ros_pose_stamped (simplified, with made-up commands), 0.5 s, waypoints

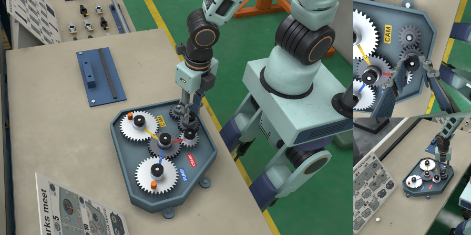R 299 -32 101, 0 0 -100, -91 -41 1, 31. Base. Camera 605 551 828, -27 -60 -75, -94 34 7
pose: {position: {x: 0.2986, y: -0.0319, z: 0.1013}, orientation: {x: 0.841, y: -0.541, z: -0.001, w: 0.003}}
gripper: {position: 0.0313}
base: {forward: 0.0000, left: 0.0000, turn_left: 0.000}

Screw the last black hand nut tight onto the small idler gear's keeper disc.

pose: {position: {x: 0.2991, y: -0.0315, z: 0.1012}, orientation: {x: 0.841, y: -0.540, z: 0.001, w: 0.000}}
gripper: {position: 0.0460}
base: {forward: 0.0002, left: -0.0002, turn_left: 0.000}
